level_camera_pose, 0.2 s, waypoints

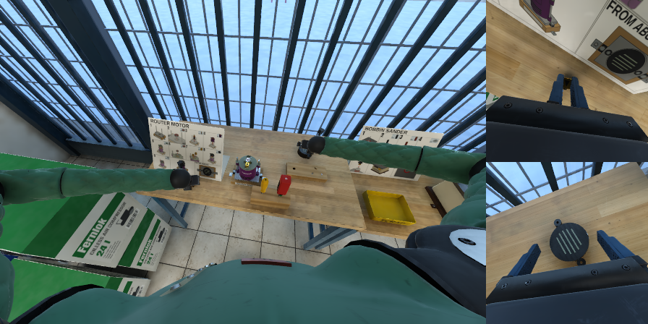R 396 723 672, 19 74 64, 96 0 -28, 110. L -277 772 450, -5 90 44, 99 0 11, 14. Base. Head -8 52. Camera 800, 0 79 61, 100 0 0
R599681418519574564596500472110 L431693363495590544599500511014 B500500500 E500500

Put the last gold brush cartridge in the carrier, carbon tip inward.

L431689363495590544599500511000
